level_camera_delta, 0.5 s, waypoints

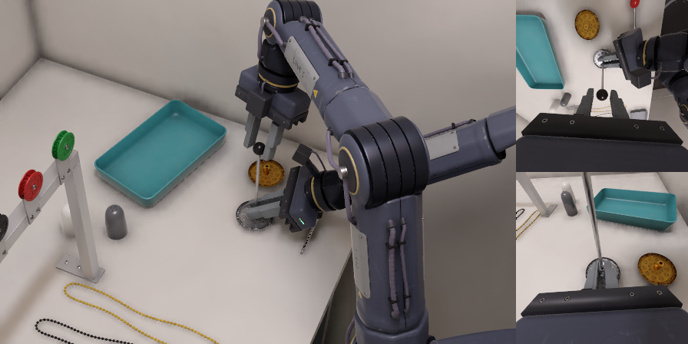R 44 1112 900, -80 57 17, 21 0 98, 10. L 44 952 901, -17 97 -19, 74 0 -67, 30. Camera 1137, 3 75 66, 100 -4 0

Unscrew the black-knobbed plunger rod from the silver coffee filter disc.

R500502500500500500490 L500500499500619500500
